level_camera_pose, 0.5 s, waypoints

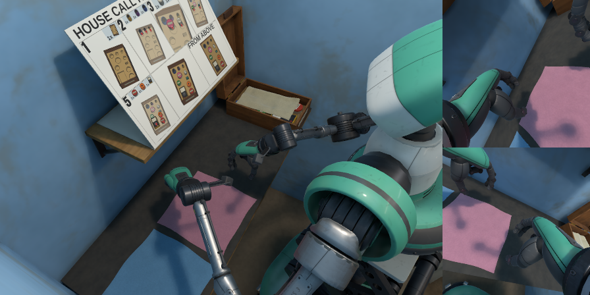R 49 792 581, -11 98 -14, -78 0 62, 56, tips 15 11 125, 24 82 125, 7 82 125, -10 40 66, -21 39 60. L -145 795 512, -20 97 12, 37 19 -91, 56, tips 15 -12 125, 24 -82 125, 7 -82 126, -10 -40 66, -22 -39 60. Base. Camera 912, -2 76 65, 100 3 0
R512698395489598486422500562056t500500500i500500500m500500500r500500500l500500500 L464699378480597512537519409056t500500500i500500500m500500500r500500500l500500500 B500500500

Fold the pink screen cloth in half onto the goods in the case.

R500712396494599489416500554056l499500500 L467712356498600505578504437056l500500499
